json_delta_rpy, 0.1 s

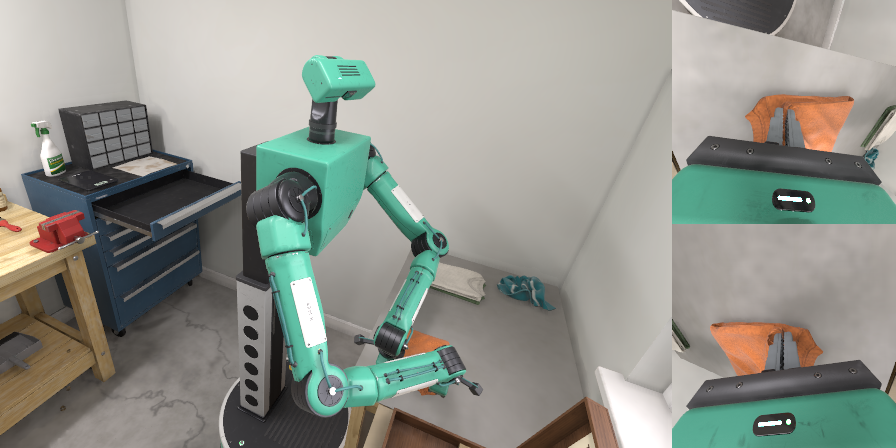R 536 -49 836, 0 48 -88, 0 -88 -48, 2. L 377 -44 838, 0 48 -88, 1 88 48, 5. Base. Camera 457 -887 1740, -31 83 -47, 91 40 10

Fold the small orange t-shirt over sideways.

{"right": {"grip": 0.17}, "left": {"grip": 0.16}}
